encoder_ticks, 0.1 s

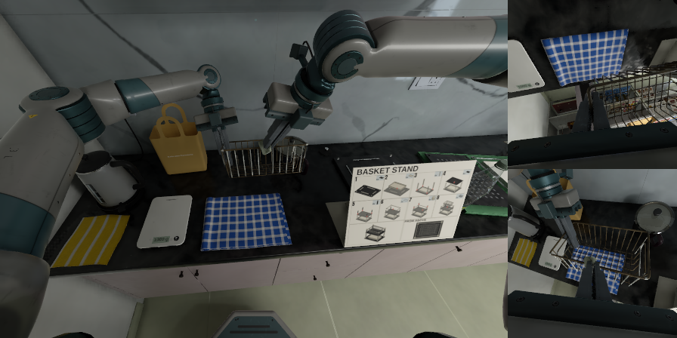R joints 111 36 -90 126 92 -71 84, 525 -42 1228, 30 33 -90, 20 -94 -28, 3. L joints 92 24 -94 76 127 -97 60, 576 85 1106, -53 -22 -82, 17 -97 15, 5. Torso joints 804. Base. Head 0 46. Camera 138 -1 1530, 69 0 -72, 0 -100 0
3308,2456,1027,3483,3098,1243,3008,3,3099,2325,978,2916,3488,946,2735,5,804,0,0,2048,2047,2570

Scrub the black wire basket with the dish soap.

3310,2489,1022,3490,3103,1238,2986,0,3097,2327,980,2914,3489,947,2727,0,804,0,0,2048,2046,2570
